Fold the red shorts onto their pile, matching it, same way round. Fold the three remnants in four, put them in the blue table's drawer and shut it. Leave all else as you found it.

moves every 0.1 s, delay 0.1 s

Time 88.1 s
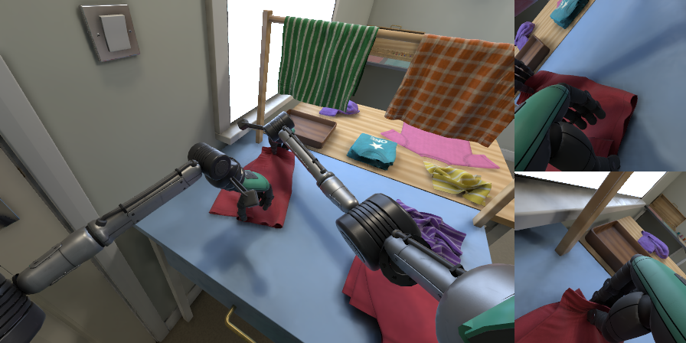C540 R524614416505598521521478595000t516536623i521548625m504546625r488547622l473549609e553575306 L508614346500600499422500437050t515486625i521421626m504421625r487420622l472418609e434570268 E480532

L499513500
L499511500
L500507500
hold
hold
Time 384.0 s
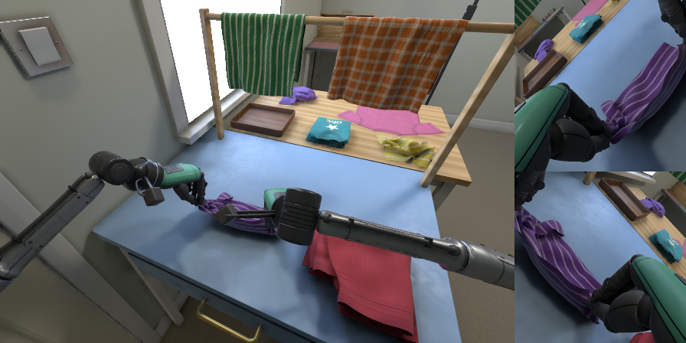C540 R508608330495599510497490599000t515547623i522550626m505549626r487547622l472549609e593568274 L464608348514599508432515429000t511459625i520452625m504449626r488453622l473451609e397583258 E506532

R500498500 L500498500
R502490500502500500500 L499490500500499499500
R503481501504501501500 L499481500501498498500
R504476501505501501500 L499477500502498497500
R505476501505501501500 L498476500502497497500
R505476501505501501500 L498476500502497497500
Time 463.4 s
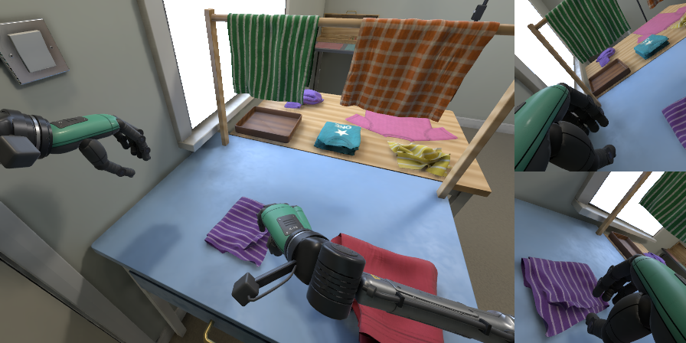C540 R505605318487594532472465589025t516529623i521568625m504571625r488572622l473574609e601581257 L443567335525593525456534417024t515473624i521434625m504433625r488433621l473431609e403592250 E506532

Ri500502500
Rt500498500
hold
hold
hold
R501502503501493500500t500501500m500499500r500498500l500498500
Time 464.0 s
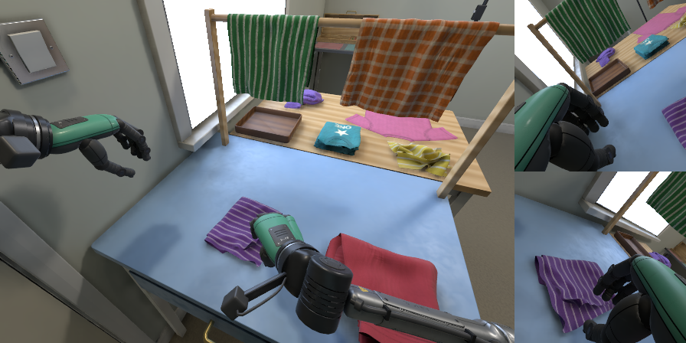C540 R502607316487594532471466589034t515522624i521571625m504571625r488572622l473574609e598583257 L443567335525593525456534417024t515473624i521434625m504433625r488433621l473431609e403592250 E506532

R502504507502487501500t500509498i500496499m500497499
R504504509503485502500t500502500i500499500m500499500
R504504509503485502500t501509498i500495499m500497499
R503504509503484502500t500497501i500501500m500500501e516482498
R502504509503484502500t500503500i500499500m500499500e513481501
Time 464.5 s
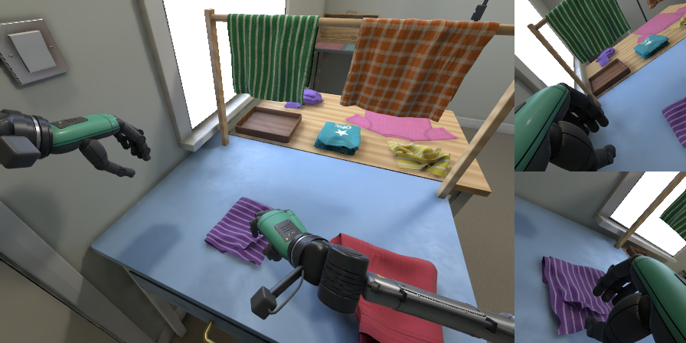C540 R503609319478592532454462580027t515527623i521569625m504569625r488570622l473572609e605578255 L443567335525593525456534417024t515473624i521434625m504433625r488433621l473431609e403592250 E506532

R503504509503485502500t499495502i500502501m500501501
R503505508503485502500t500497501
R503505508503485502500
R502504509503484501500
R502504509503484501500
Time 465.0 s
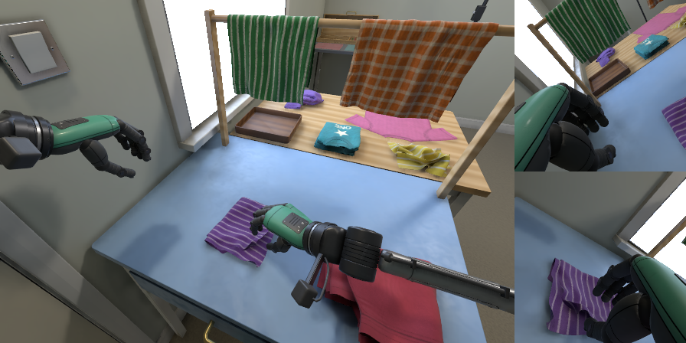C540 R504612324466590529435456561029t515525625i521569625m504569626r488570622l473572609e611568257 L443567335525593525456534417024t515473624i521434625m504433625r488433621l473431609e403592250 E506532

R503504509502486502500
R503506507501492501500
R501507504
R499509501
R499509502
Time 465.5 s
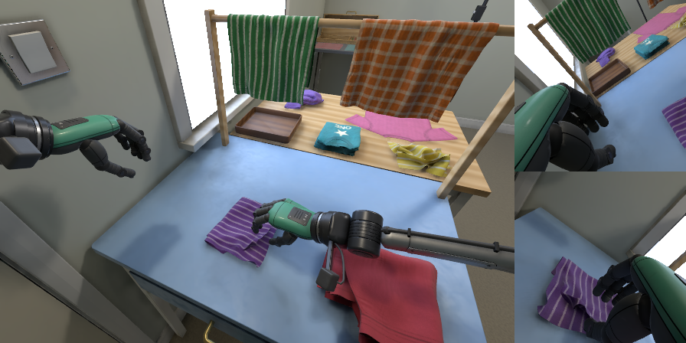C540 R505615328460588525425453546030t515524625i521569625m504569626r488570622l473572609e610556264 L443567335525593525456534417024t515473624i521434625m504433625r488433621l473431609e403592250 E506532

R499510502
R499509502
R497505502
R494501503
R493500504
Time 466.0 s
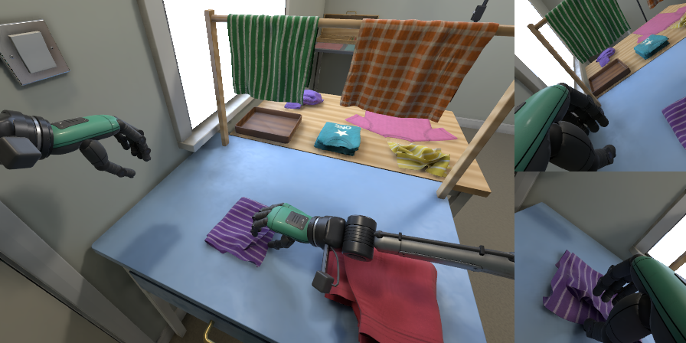C540 R504619329460588525425453546030t515524625i521569625m504569626r488570622l473572609e609558266 L443567335525593525456534417024t515473624i521434625m504433625r488433621l473431609e403592250 E506532

R493500504
R493500504
R494500504
R495500503
R495499502
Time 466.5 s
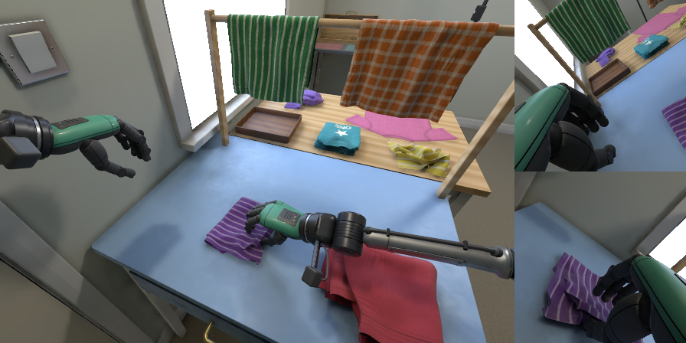C540 R500620332460588525425453546030t515524625i521569625m504569626r488570622l473572609e606560268 L443567335525593525456534417024t515473624i521434625m504433625r488433621l473431609e403592250 E506532

R495499502
R495499502
R496499503
R496499503
hold
